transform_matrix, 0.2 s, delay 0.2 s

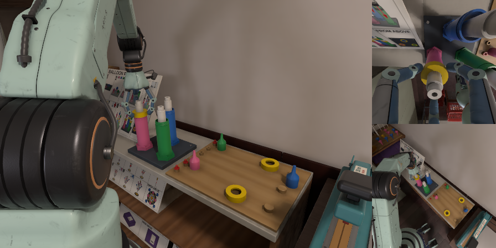R 292 484 168, -1 0 -100, -27 -96 0, 55, tips 0 -34 146, 31 18 146, -31 18 146. Base. Camera -22 -268 448, 52 75 -40, 81 -59 -5
matrix: 0.963 -0.271 -0.008 0.292 -0.271 -0.963 0.001 0.484 -0.008 0.002 -1.000 0.168; gripper: 0.055; thumb: 0.000 -0.034 0.146; index: 0.031 0.018 0.146; middle: -0.031 0.018 0.146
base: 0.000 0.000 0.000

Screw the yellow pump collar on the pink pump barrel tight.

matrix: 0.976 -0.219 -0.008 0.292 -0.219 -0.976 0.000 0.484 -0.008 0.001 -1.000 0.168; gripper: 0.060; thumb: 0.000 -0.037 0.146; index: 0.033 0.019 0.146; middle: -0.033 0.019 0.146
